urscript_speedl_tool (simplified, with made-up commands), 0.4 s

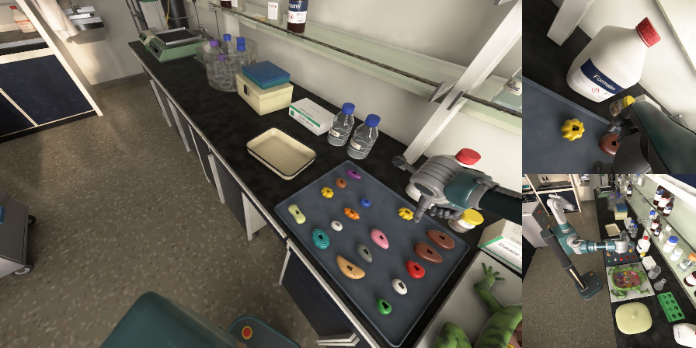R 484 526 287, 6 98 -19, 94 0 34, 31, tips 15 15 124, 15 78 126, 6 44 75, -10 40 66, -21 39 60. Base. Head 27 49. Camera 601, 0 76 65, 100 0 0

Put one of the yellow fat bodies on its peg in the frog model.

speedl(in_tool([0.108, 0.026, 0.038, 0.02, -0.05, 0.06]), a=5)
rq_move(172)
set_thumb([0.000, 0.000, 0.000])
set_index([0.000, 0.000, 0.000])
set_middle([0.000, 0.000, 0.000])
set_ring([0.000, 0.000, 0.000])
set_little([0.000, 0.000, 0.000])
set_base([0.000, 0.000, 0.000])
set_head([0.00, 0.00])
